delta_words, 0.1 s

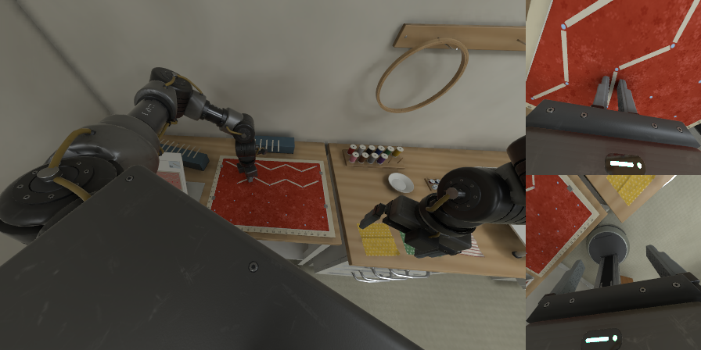R 292 411 105, 0 100 0, 85 0 -53, 110. L -64 692 451, 0 100 0, 38 0 -92, 16. Base. Head 32 56. Camera 1519, 0 83 56, 100 0 0

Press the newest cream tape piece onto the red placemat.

R right 0 L right 3 up 7 near 2 tipright 1
